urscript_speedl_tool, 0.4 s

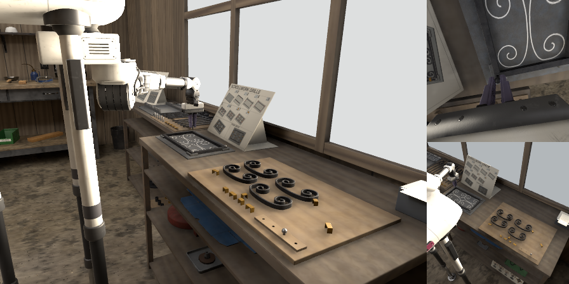R -108 383 1630, 0 100 0, -87 0 -50, 12. Base. Camera 434, 0 28 96, 100 -1 0

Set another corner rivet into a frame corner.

speedl(in_tool([0.000, 0.000, 0.019, 0.01, 0.02, 0.00]), a=5)
rq_move(255)
set_base([0.000, 0.000, 0.000])
